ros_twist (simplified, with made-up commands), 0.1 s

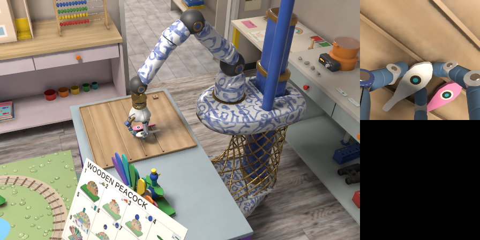R 514 67 34, 0 0 -100, 17 -99 0, 35, tips 0 -27 147, 21 13 146, -21 14 146. Base. Camera 835 1339 1140, -29 -73 -62, -94 35 2

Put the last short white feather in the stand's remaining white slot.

twist: {linear: {x: 0.000, y: 0.000, z: 0.067}, angular: {x: 0.00, y: 0.00, z: 0.00}}
gripper: {position: 0.021}
thumb: {thumb_x: 0.000, thumb_y: 0.000, thumb_z: 0.000}
index: {index_x: 0.000, index_y: 0.000, index_z: 0.000}
middle: {middle_x: 0.000, middle_y: 0.000, middle_z: 0.000}
cmd_vel: {linear: {x: 0.000, y: 0.000}, angular: {z: 0.00}}
